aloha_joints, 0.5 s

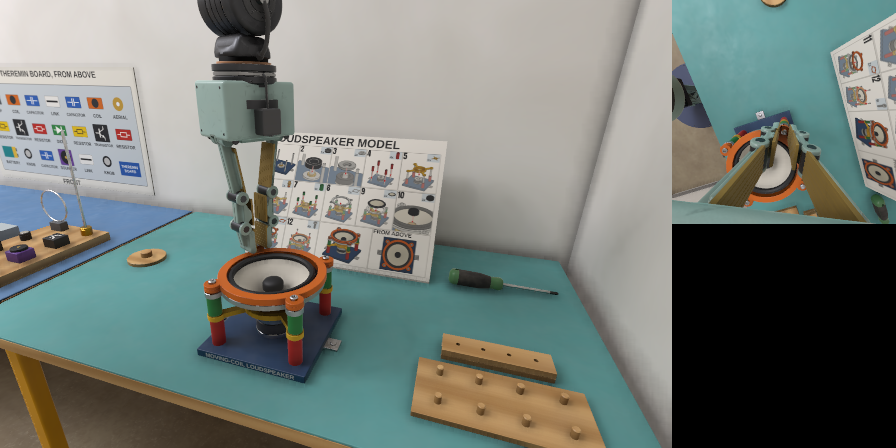R joints 26 25 119 0 35 -89, 594 -272 137, 0 0 -100, 89 -45 0, 18. Torso joints 19. Camera 95 -565 375, 89 27 -36, 30 -95 2
[0.448, 0.445, 2.085, -0.005, 0.614, -1.550, 0.10, 0.019]

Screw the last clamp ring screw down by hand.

[0.447, 0.448, 2.085, -0.010, 0.610, -2.373, 0.10, 0.019]
